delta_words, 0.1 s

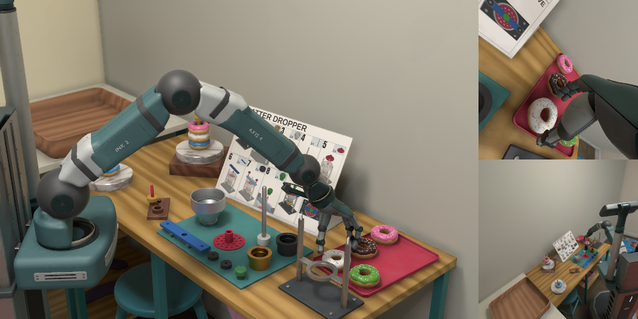R 239 910 1461, 0 97 -24, 86 12 49, 83, tips 15 -2 124, 21 96 125, 4 96 125. Base. Camera 971, 0 42 91, 100 1 0

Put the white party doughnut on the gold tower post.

R left 1 down 8 near 1 close 1t500500500i500499500m500500500 B500500500
